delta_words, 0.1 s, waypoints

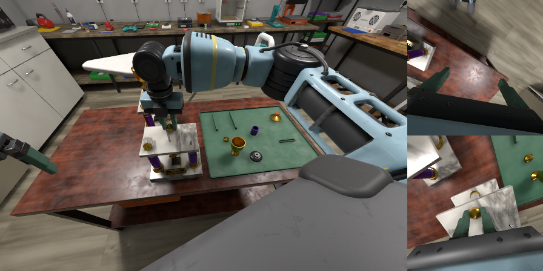R -117 334 332, 0 100 0, 100 0 -5, 25. L -387 269 113, 0 100 0, -90 0 -44, 110. Base. Head -26 49. Camera 515, 0 76 65, 100 0 0

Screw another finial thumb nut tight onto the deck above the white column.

R away 1 cw 27 close 6 L right 0 B500500500 E503500
